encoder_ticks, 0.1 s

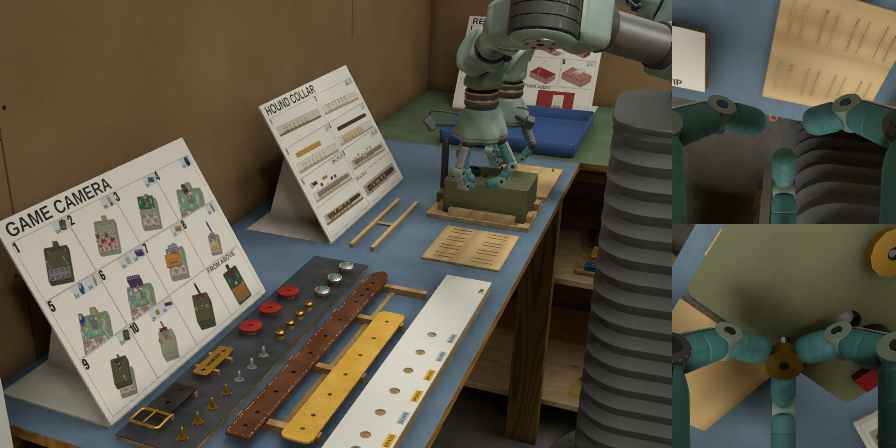R joints 111 18 -128 115 -101 64 -117, 421 -77 102, 1 0 -100, 99 15 1, 19, tips 0 -18 132, 15 8 131, -15 8 131. L joints 117 44 -127 121 -103 77 -3, 420 226 152, -1 -1 -100, 64 -77 0, 29, tips 0 23 133, 20 -11 133, -19 -11 133. Torso joints 417. Base. Camera 173 1632 663, 32 -87 -38, -94 -34 0
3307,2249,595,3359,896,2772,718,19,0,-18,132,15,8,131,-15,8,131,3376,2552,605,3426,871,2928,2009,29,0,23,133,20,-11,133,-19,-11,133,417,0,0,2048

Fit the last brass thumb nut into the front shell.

3302,2247,593,3358,891,2768,723,5,0,-14,130,9,5,127,-8,5,128,3376,2552,605,3426,871,2928,2009,29,0,23,133,19,-12,132,-19,-11,133,417,0,0,2048
